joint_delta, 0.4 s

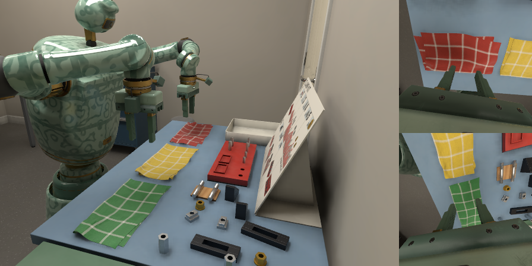R joints 129 62 -100 105 -117 118 -88, 510 -329 160, 1 1 -100, 100 1 2, 46. L joints 123 31 -102 109 133 -100 99, 493 109 102, 2 1 -100, -14 -99 -1, 46. Torso joints 187. Base. Camera 844 -935 430, -26 90 -36, 96 28 2

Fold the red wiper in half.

R525517475448485530412500 L510477489474513517562500 B500500500
